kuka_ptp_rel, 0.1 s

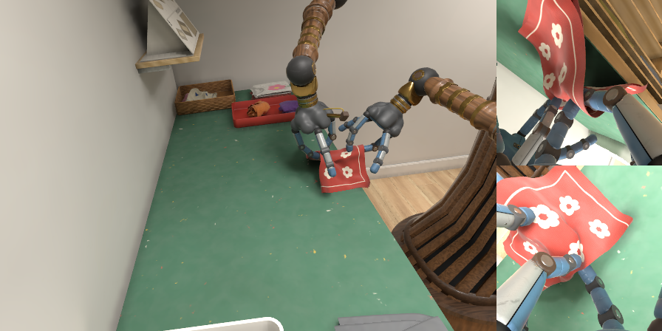R joints 17 71 -108 79 85 -74 62, 628 9 91, -20 0 -98, 98 3 -20, 0, tips 0 -9 178, 141 0 160, 1 10 177, -140 0 160. L joints 62 30 -131 118 -22 -86 76, 517 6 88, 71 1 -71, -71 -2 -71, 0, tips 0 9 178, 139 0 161, 0 -10 177, -140 0 160. Torso joints 482. Base. Camera 867 926 644, 0 -85 -52, -99 7 -10

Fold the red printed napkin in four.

R: PTP_REL {A1 -0.03, A2 0.00, A3 0.05, A4 -0.14, A5 0.13, A6 -0.12, A7 -0.14}
L: PTP_REL {A1 0.00, A2 0.00, A3 0.02, A4 0.05, A5 0.01, A6 -0.04, A7 -0.04}
